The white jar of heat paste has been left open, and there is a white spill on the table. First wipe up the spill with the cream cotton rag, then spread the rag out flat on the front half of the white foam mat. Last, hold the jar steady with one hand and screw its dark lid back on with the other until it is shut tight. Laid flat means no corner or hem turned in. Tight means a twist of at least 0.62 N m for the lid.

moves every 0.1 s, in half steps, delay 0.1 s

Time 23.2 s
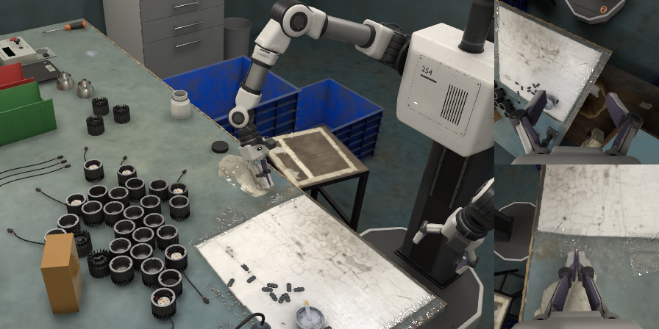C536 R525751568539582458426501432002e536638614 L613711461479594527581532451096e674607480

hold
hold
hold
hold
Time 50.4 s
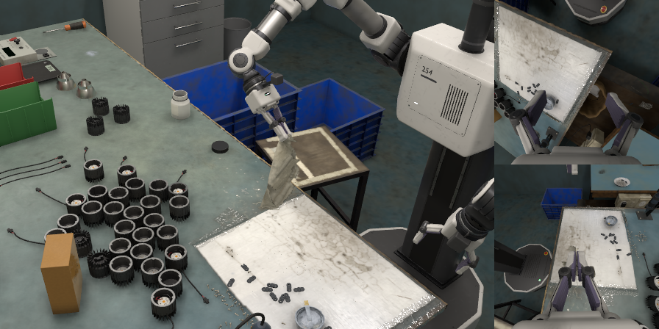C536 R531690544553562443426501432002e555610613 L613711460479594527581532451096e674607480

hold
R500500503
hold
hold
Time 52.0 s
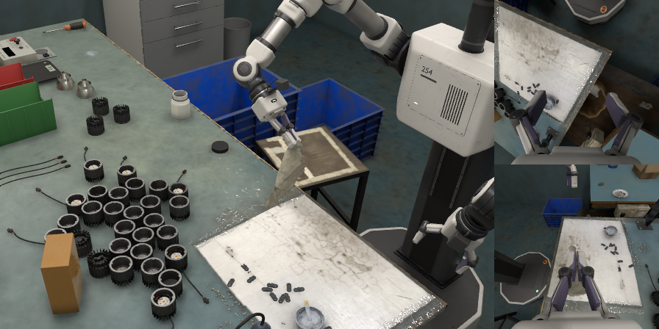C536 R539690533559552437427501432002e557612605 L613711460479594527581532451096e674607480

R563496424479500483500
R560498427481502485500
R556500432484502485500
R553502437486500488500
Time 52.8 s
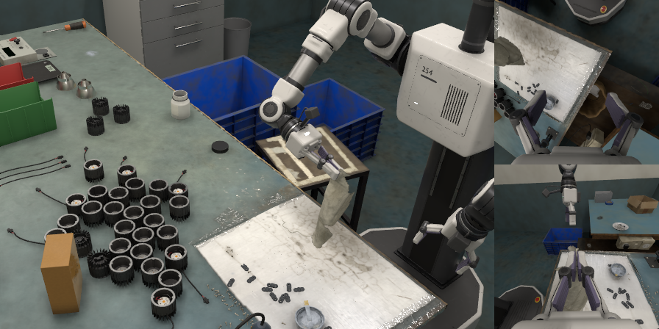C536 R562691503565528430427501432002e571622580 L613711460479594527581532451096e674607480

R544508449491500492500
R536512458492500493500
R525520473
R513528488
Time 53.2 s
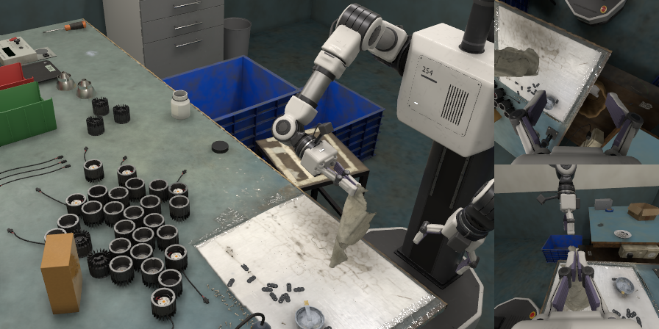C536 R570695494567522429427501432002e576628573 L614711460479594527581532451096e674607480

R498534507500500503500
R489542521505500506500
R481548535509500508500
R477552540511500512500
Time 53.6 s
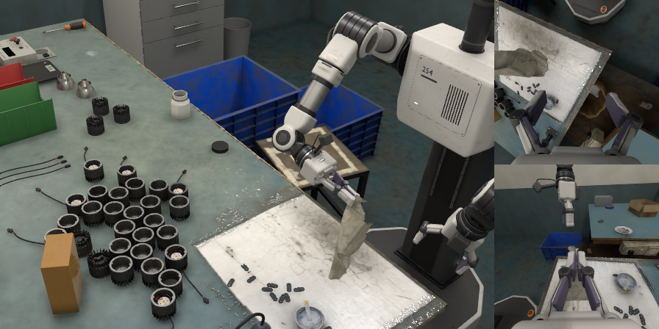C536 R568703497565526429426500432002e572632573 L613711460479594527581532451096e674607480

R474556545514500512500
R472554546514500512500
R471554547511500512500
R469554549511500512500
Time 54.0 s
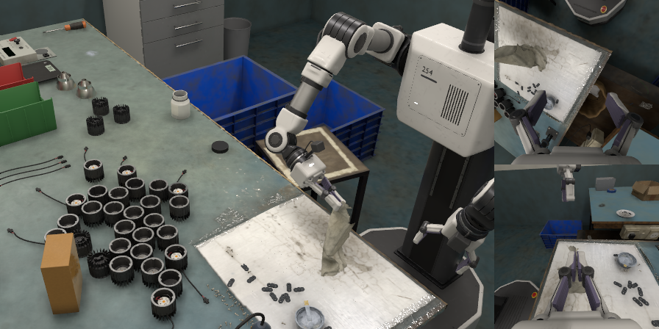C536 R562715506563537432426500432002e566634577 L614711460479594527581532451096e674607480

R469556549512500509500
R469554549510500510500
R469554549510500510500 L496500508502496499500
R467552550511500512500 L490504513503488498490
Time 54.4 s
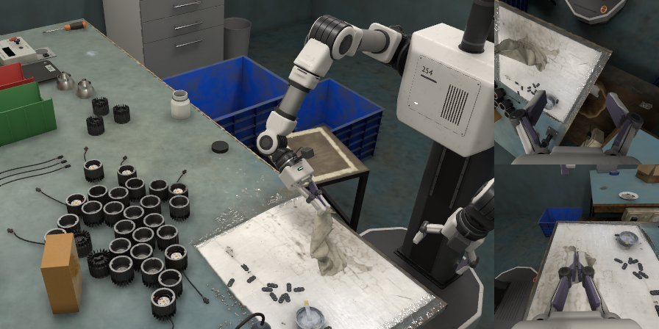C536 R555727516560546434426500433002e558638581 L613711461479594527581532452096e674607480

R467550550513498510500 L477508523508478494500
R469546549514498512500 L466512531511470492479
R469544549512500513500 L456518538513460488500
R471542547512500513500 L449520546518452487489
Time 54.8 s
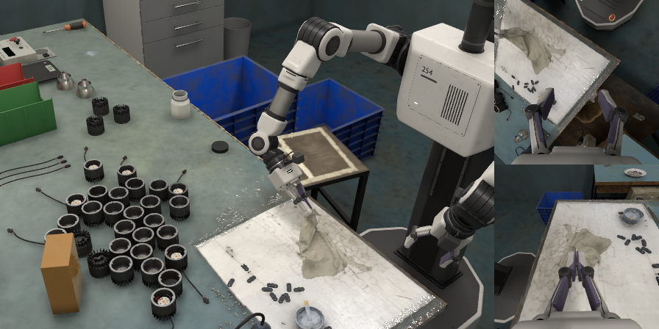C536 R548739527555558440426500432002e552641586 L605714467479593530593528477072e664608484

R471540547514500512500 L446522548519448485500
R469536546514500512500 L446522548518448487488
R471532545510500510500 L446522548519448488500
R473526541509500508500 L446522548519448488488
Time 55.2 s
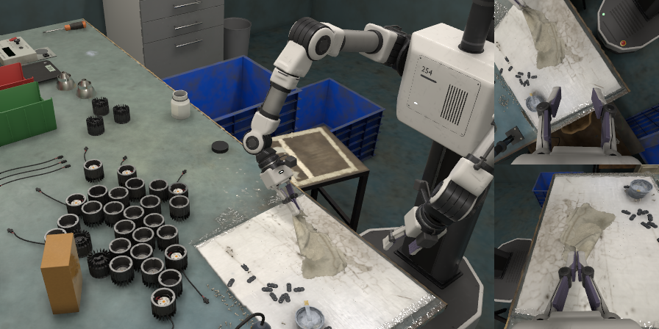C536 R542746535551565444426500432002e547643591 L595719476478592533597519512053e650610490

R475522537508500507500 L446522548520448487500
R475518537 L446522548519448488491
R477514533504500505500 L451520542517454489500
R480512530504500505510 L458516537516460491497
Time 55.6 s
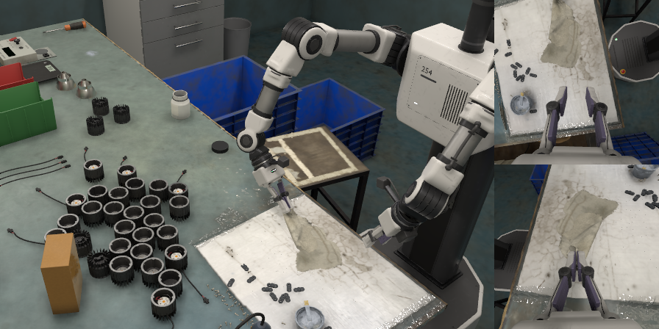C536 R536751543549569447426500433002e543645596 L583724486474590536588506548033e638614497

R487508522 L472512526511472494500
R491504514501500502521 L483506518508482497500
R496502508 L493502508504490499500
L500500503
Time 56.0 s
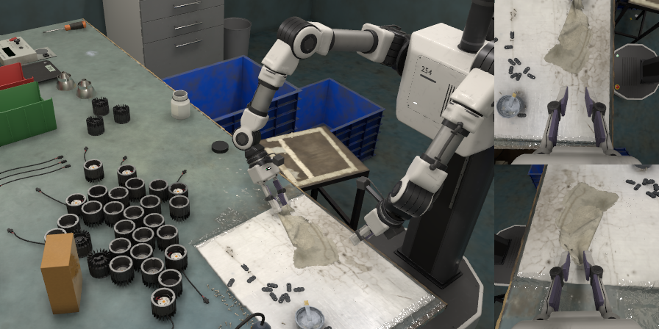C536 R534752546548570448426500433026e541646598 L579726490472589537580499561030e634616500

hold
R503496500500500500504
R501490504
R496484508
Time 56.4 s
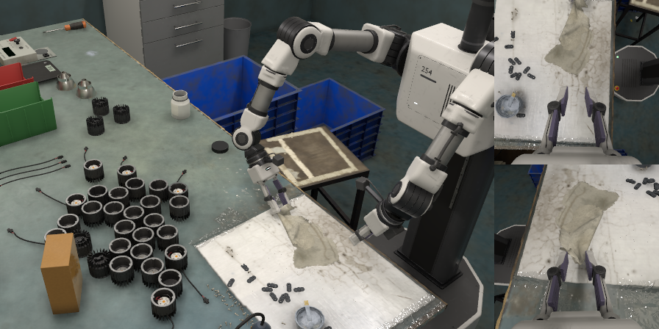C536 R534751546548570448426500433030e541645599 L579726489472588537579500561030e634616500

R491472514
R487462520
R487458520
R487460520
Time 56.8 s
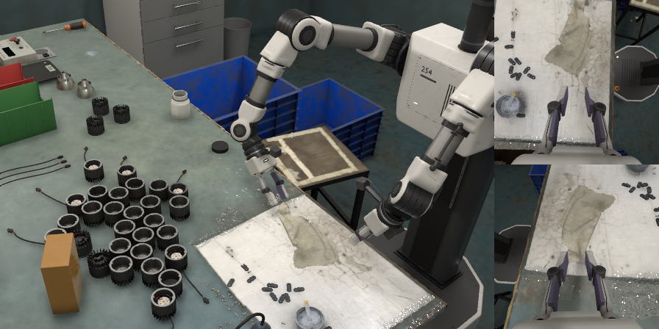C536 R531745550548570447426500433030e541640603 L579726490472588537579500561030e634616500

R492470516
R494480509
R498490504
hold
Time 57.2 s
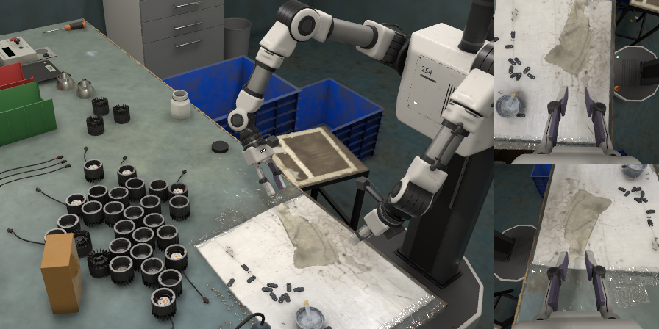C536 R529740552548570448426500433030e540637606 L579726490472588537579500561030e634616500

hold
hold
hold
hold
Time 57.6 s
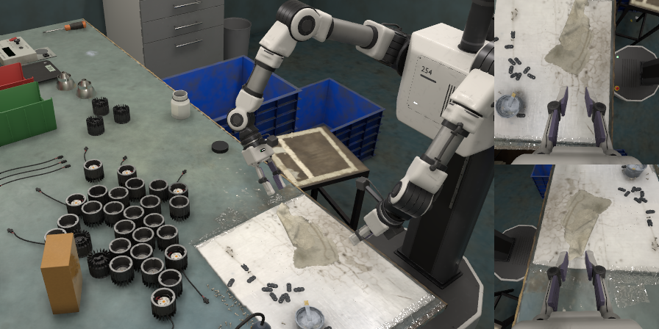C536 R529740552548570448426500433030e540637606 L579726490472588537579500561030e634616500

R503498500 L503498500
hold
hold
hold
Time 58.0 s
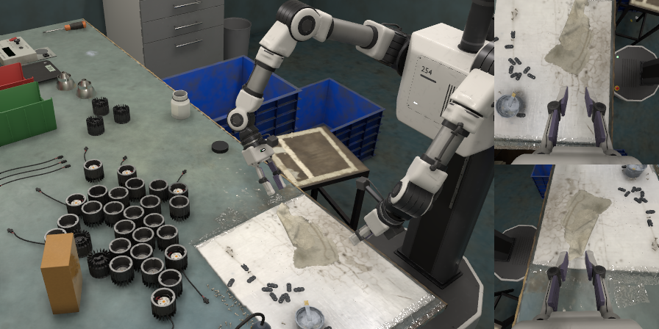C536 R529740552548570448426500433030e540637606 L579726489472588537579500561030e634616500

R512502489500500500496 L497506510501500502497
R523508477500502500487 L491514524502500503492
R541516459500504500500 L483526543506500505500
R558522444500506500492 L476536561509500508493
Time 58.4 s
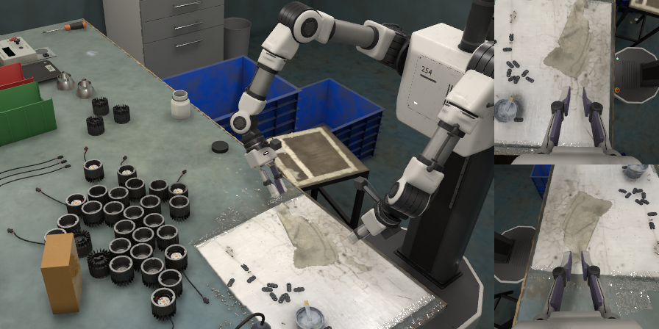C536 R534742547547570447425500434017e543637601 L576729494470587539579500561022e630618502

R568528434499508498500 L470544573512500509500
R571530431499510498493 L468550580513500510495
R561524441497508500500 L466550581513500510500
R546520455497506500500 L467550583513498510500
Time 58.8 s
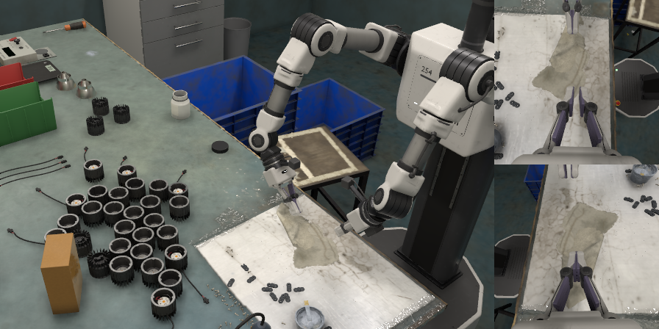C536 R548749532544570444422501438000e552640586 L568741512465581547580499561009e620627510

R526516475 L468548580511498512497
R508518491 L470548573511500512491
R498522497 L477548555509500508500
R493528498 L485546536508500507500
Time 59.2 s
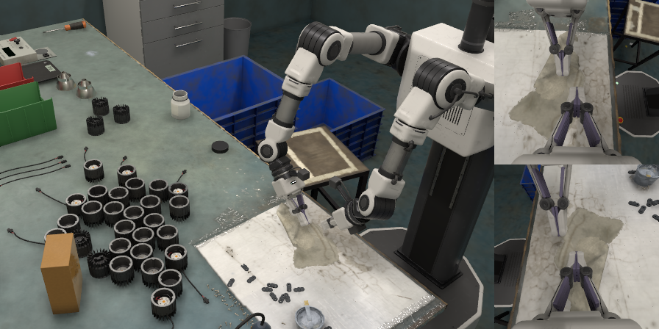C536 R549753529544570444421501439000e554644583 L563750525461576552579500561000e611637518

R490524497 L495538516
R486516495 L501530504
R480506493 L503518500
R471504492 L501508502
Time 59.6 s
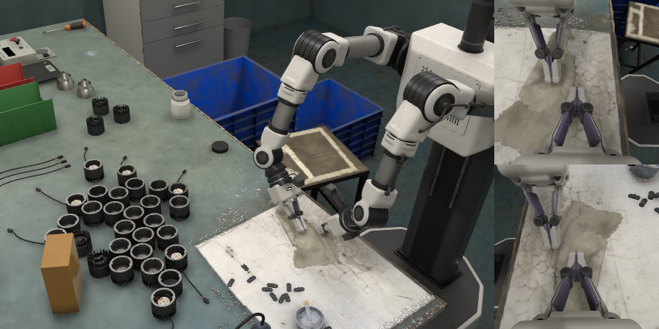C536 R546756528545569443421501439000e552649583 L562756527459574553579500561000e609643517

R464504489 L501506502
R462504489
R460504487
R462504486
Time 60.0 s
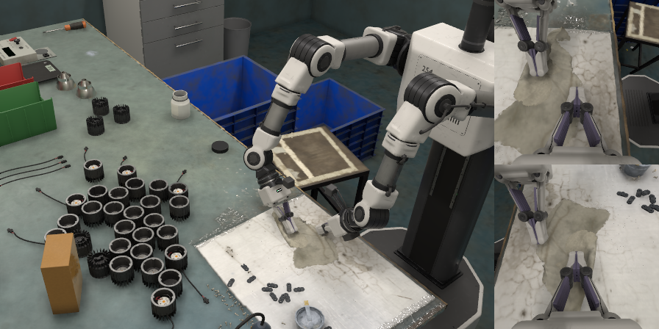C536 R539756526545569443421501438000e549654585 L562756527459574553579500561000e610644517

R460504487
R460504487
R460504487
R460504487
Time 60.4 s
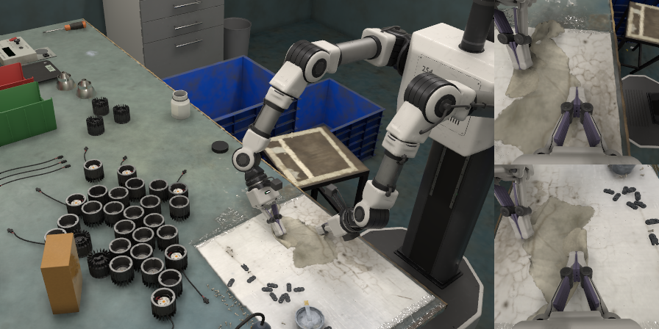C536 R530756524545569443421501438000e546659586 L562756527459574553579500561000e609644517

R460504487
R460504487
R460504487
R460504487
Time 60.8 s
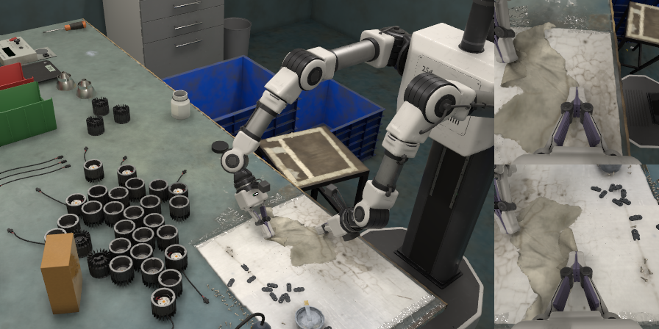C536 R522756521545569444421501438000e545666588 L562756527459574553579500561000e609644517

R460504487
R462500489
R470488490
R479474496
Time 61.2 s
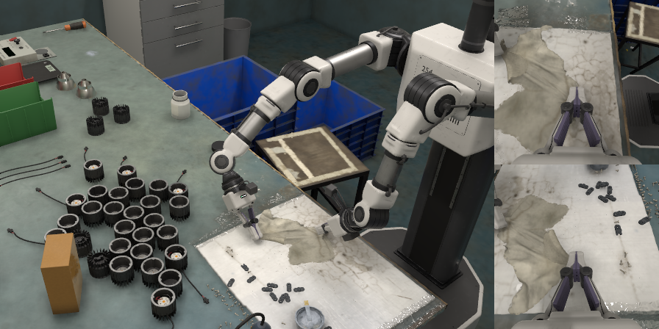C536 R514755518545569444421501438000e544675589 L562756527459574553579500561000e610644517

R496454508501502504500
R513440528504502505500
R528432547508500507500
R538430564510500507500
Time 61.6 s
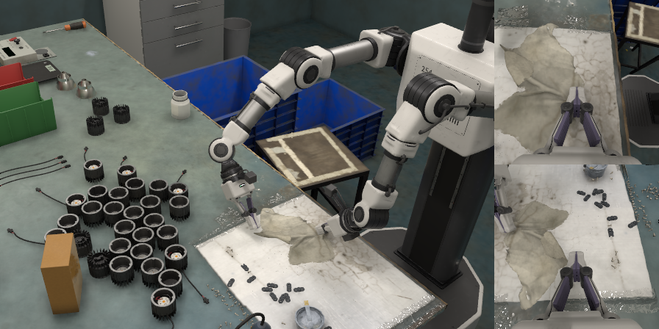C536 R516745524542572445420500440000e544657591 L562756527459574553579500561000e610644517

R542434569510498507500
R541440567512498506500
R532456551511498504500
R521470534508498504500
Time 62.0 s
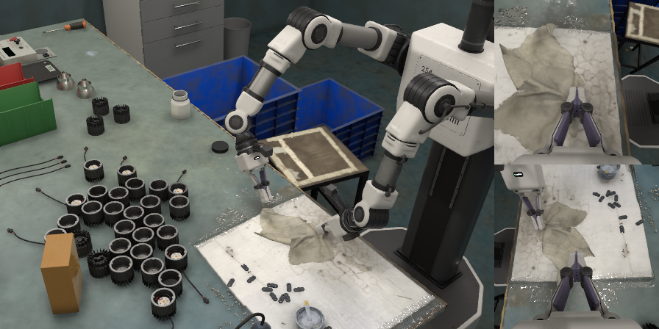C536 R523733537538578450420500440000e547634597 L562756527459574553579500561000e610644517

R512486516
hold
hold
hold
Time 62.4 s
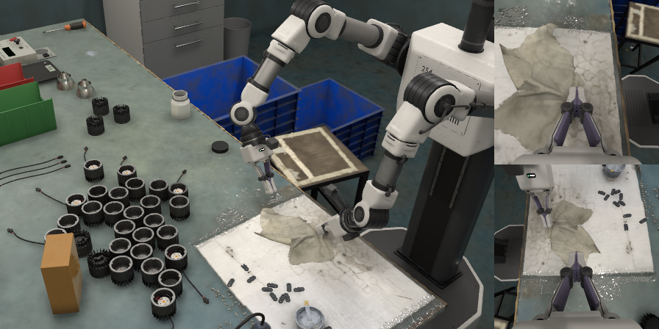C536 R525731539538579451421500439000e548631597 L562756527459574553579500561000e610644517

hold
hold
hold
hold
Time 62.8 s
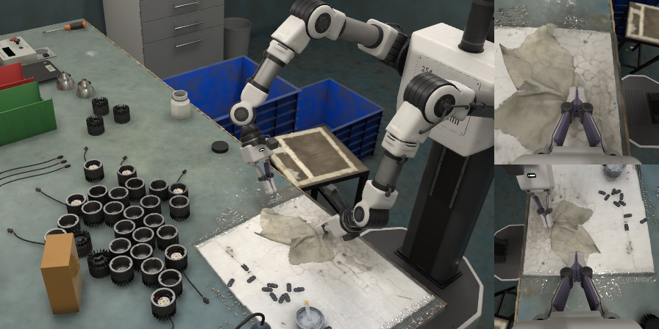C536 R525731539538579451421500439000e548631597 L562756527459574553579500561000e610644517

R507508500499500498510 L501496502
R514522499496500498500 L501484502
R526540498494500495500 L492468499
R538554497490500493507 L479460496
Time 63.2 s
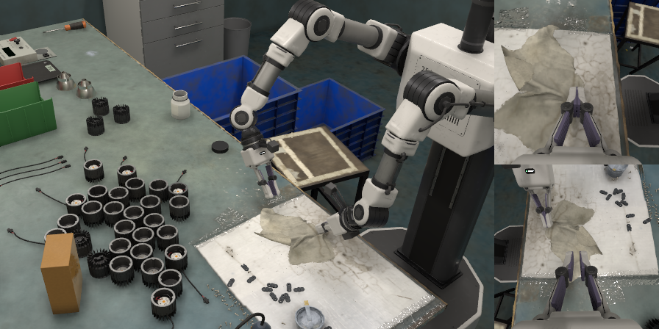C536 R527736538539577450421501439010e548634596 L561753527459574553579500561000e610641518

R543566497488500491500 L450468490
R539570498488500491500 L425482484
R529564498491500494503 L410498481
R519554498495500496500 L409506479
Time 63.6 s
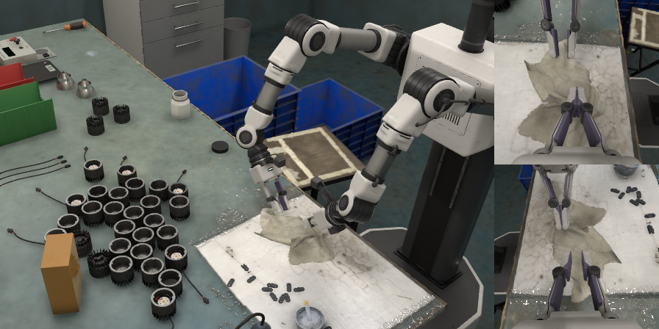C536 R535752537544570444421500439020e545645593 L544750523460575553580499560000e609644518

R510538500 L427514480
R506526501 L449520483
R504514502 L475526487
R504506502 L490528487
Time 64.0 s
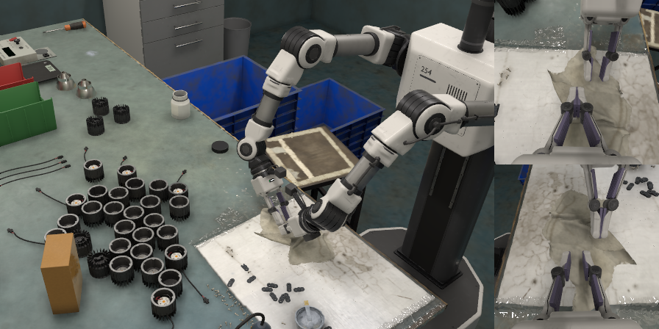C536 R536756537544569443421500439020e544650592 L535753520460574554580499560000e607656515

R503506500 L495522484498496501500
L493512478498494501500
L491504472500492500500
L491504464500492500500
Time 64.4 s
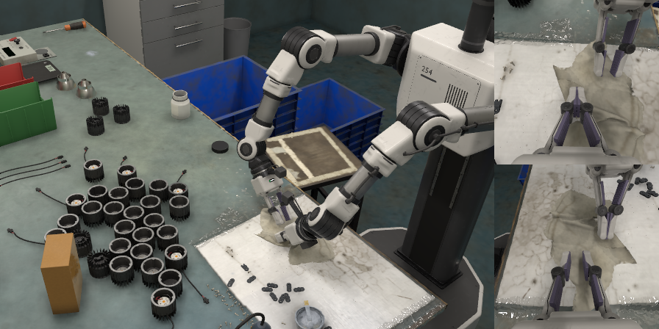C536 R536756537544569443421500439020e544650592 L533756516458574552578500563000e608661512

L487504460500492500500
L486504458498490501500
L486504458498490501500
L489504458498490501500
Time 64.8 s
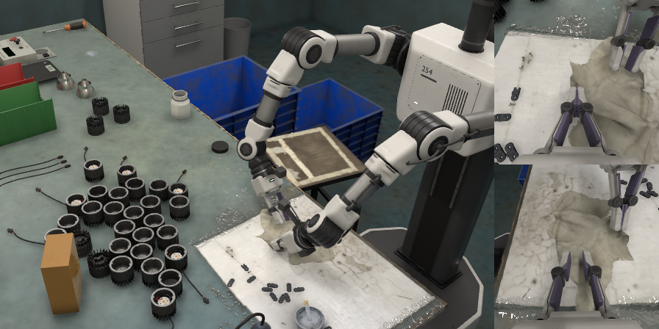C536 R536756537544569443421500439020e544651592 L530756508455574550574500567000e609665508

L487504457500490500500
L487504460500490500500
L487498462498492501500
L491486469498494501500
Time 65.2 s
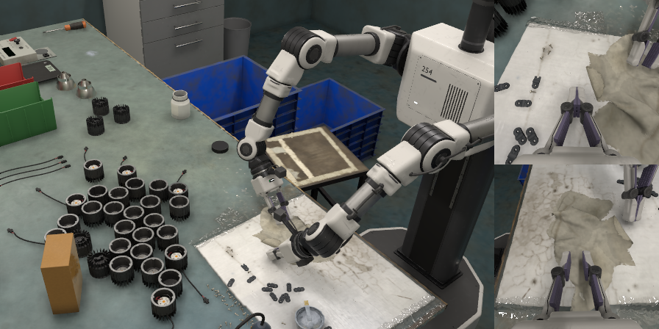C536 R536756537544569443421500439020e544650592 L527756499452574547569500572000e611671504

L500468480497496500500
L517452492496498498500
L541442501494504495500
L566442508490510490500
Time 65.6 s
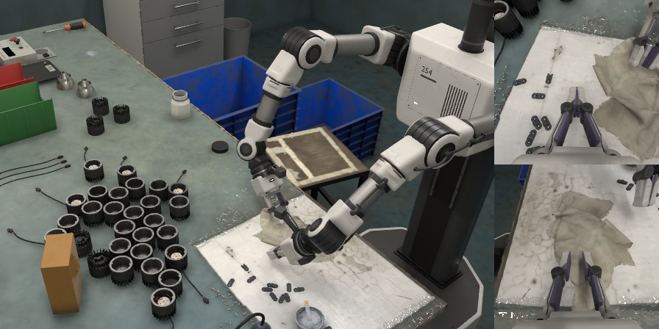C536 R535756537544569443421500439020e544650592 L530748497453576544569501573000e611660504

L587442512488514487500
L596444515486516485500
L598446513485516484500
L591452514485516484500
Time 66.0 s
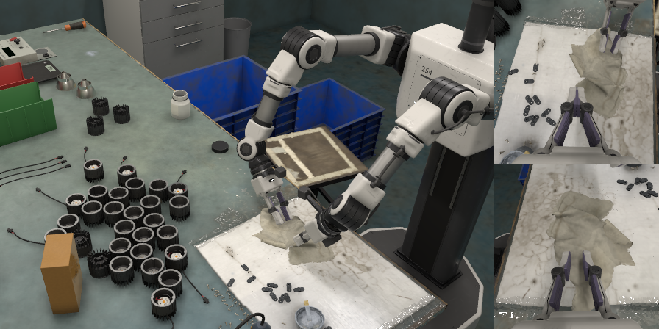C536 R536756537544569443421500439020e544650592 L548736499463584540575502566000e616635508

L568464511490512487500
L545476506496508491500
L524490505498506494500
L510498503
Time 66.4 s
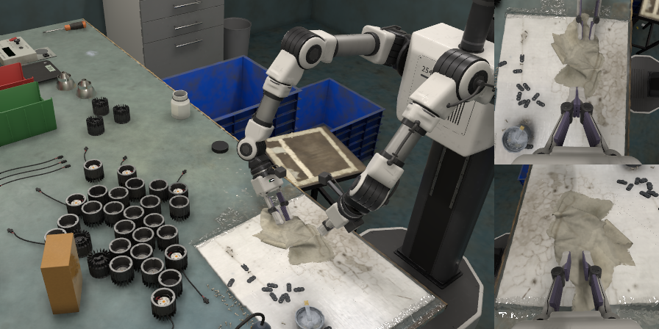C536 R536756537544569443421500439020e544650592 L559731500470588537579501561000e620626511

hold
hold
hold
hold
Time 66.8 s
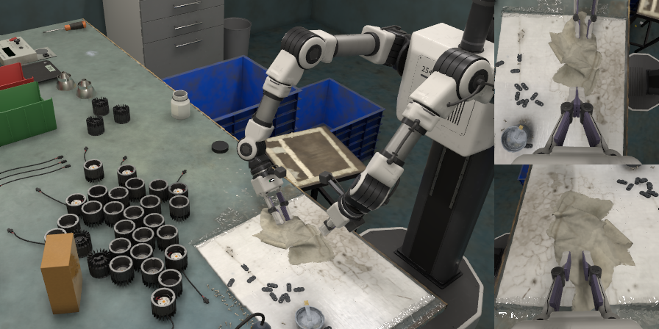C536 R536756537544569443421500439020e544650592 L559731500471588537579500561000e620626511

L489506508503500500500
L476516518505500504500
L457532533509500508500
L441544545513500510500
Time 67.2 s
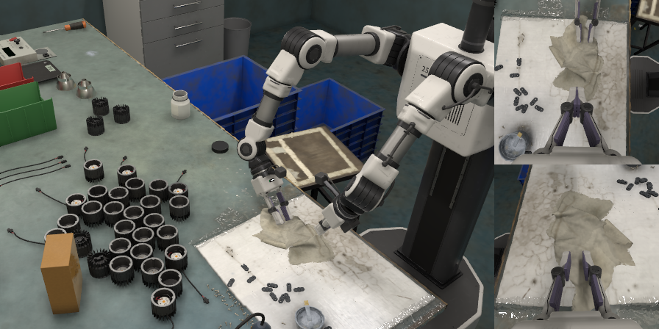C536 R536756537544569443421500439020e544650592 L552736505469585541580500561000e617631512

L432552552517498512500
L427554553516498515500
L432554549515500514500
L441550542514500512500
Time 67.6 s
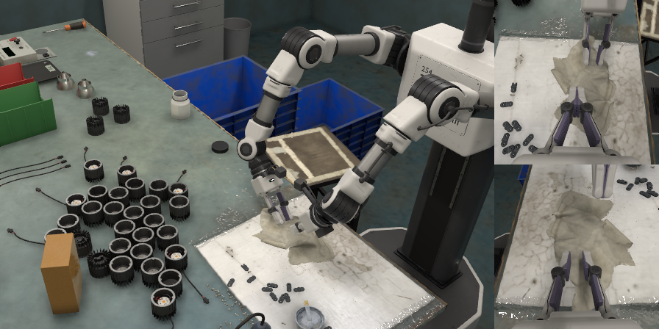C536 R535756537544569443421500439020e544650592 L537747516463578551580499560000e609648514

L461546525510498510500
L476542508
L491534494
L496524488500498503500
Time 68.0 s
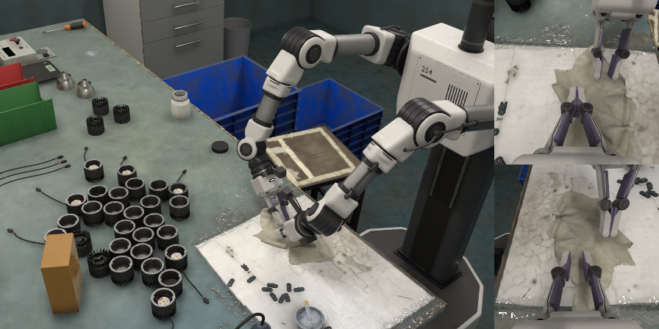C536 R536756537544569443421500439020e544650592 L533755517460575553579499561000e607660513

L497512482500496503500
L495506476501494502500
L491502469500492500500
L491502464500490500500
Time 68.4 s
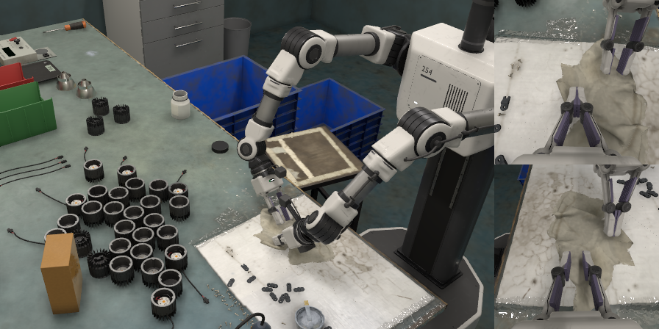C536 R536756537544569443421500439020e544651592 L531756513457574552577500564000e608664510

L492502463500490500500
L492502463498490501500
L491504462497490500500
L491502464499490498500
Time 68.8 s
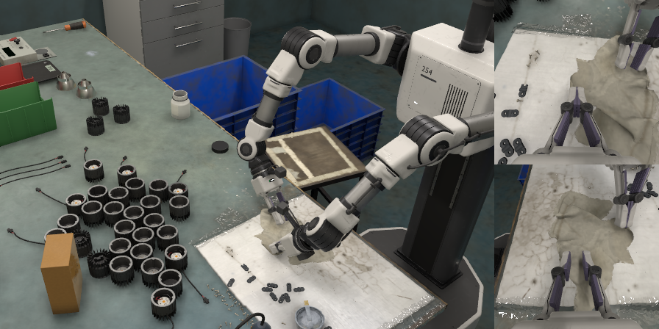C536 R536756537544569443421500439020e544650592 L528756504454574548572500569000e609667507

L489502463500490500500
L491500464500492500500
L495488471498492501500
L499474478497494500510
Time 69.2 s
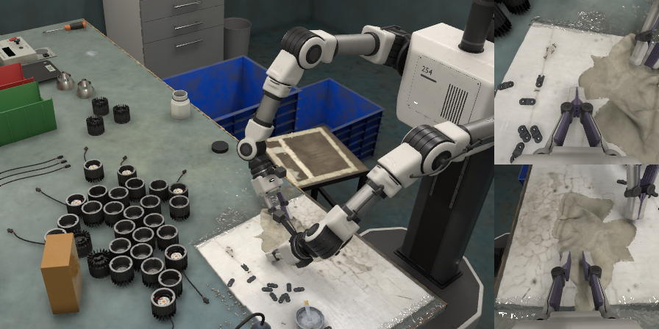C536 R535756537544569443421500439020e544650592 L526756498451574546569500573000e611670504

L516462495495500496509
L540460510492506493524
L568468524486512488500
L590478532482516483528
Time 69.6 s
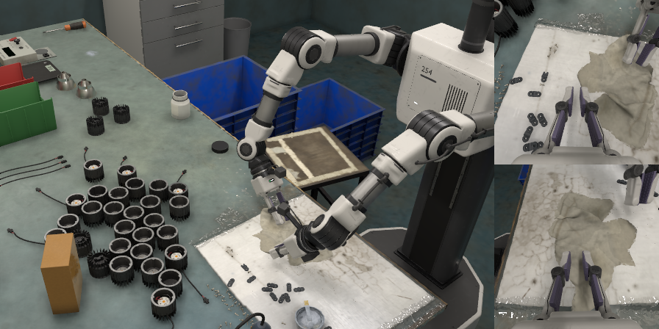C536 R535756537544569443421500439020e544650592 L534748499456579543571501571025e611655506

L598486536480516480500
L594488534481516479509
L573492527485514484500
L550496520492510489500
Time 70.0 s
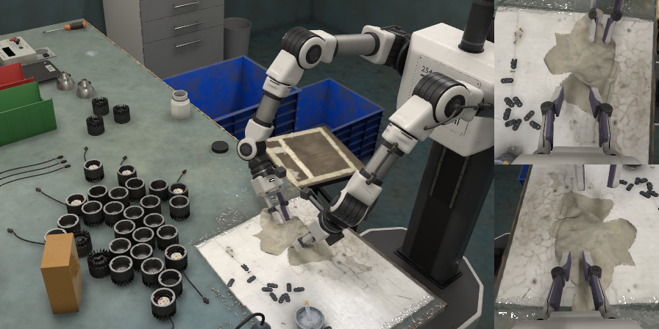C536 R536756537544569443421500439020e544650592 L552746505470589535578502563045e613638513

L526498511497506492500
hold
hold
hold
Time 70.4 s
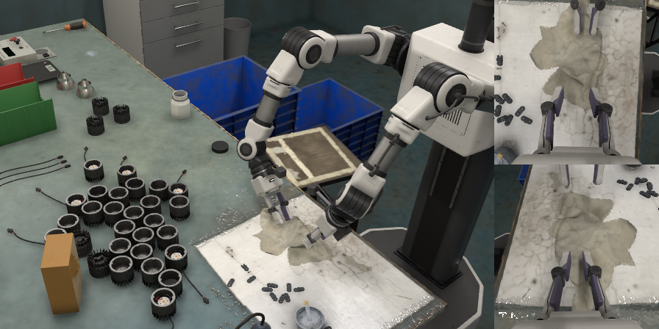C536 R536756537544569443421500439020e544650592 L555746506473590534579500561045e613636515

hold
L502508503500500500506
L504520505500500500514
L505536506
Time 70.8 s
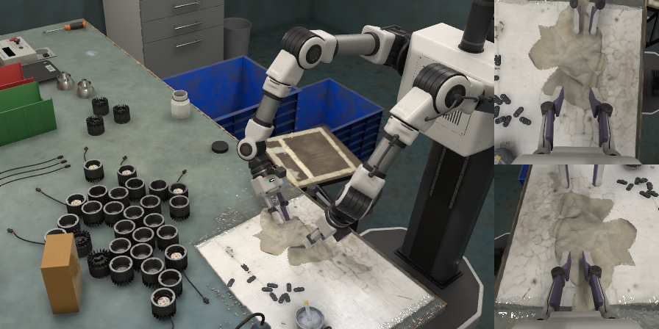C536 R536756537544569443421500439020e544650592 L555748507474590535579500561058e612638515

L505544506
L505544506
L504534502
L506520498
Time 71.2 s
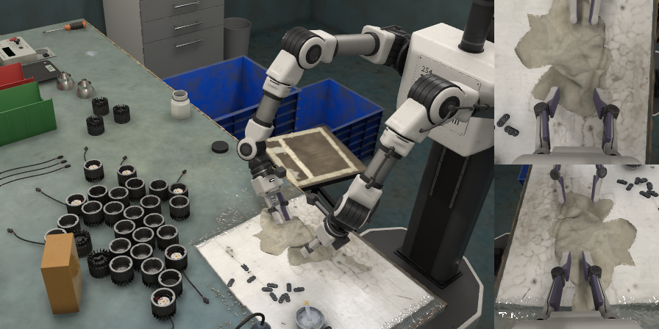C536 R535756537544569443421500439020e544650592 L556757508474590535579500561059e611644513

L511510494
L517508489
L522508486
L520508487
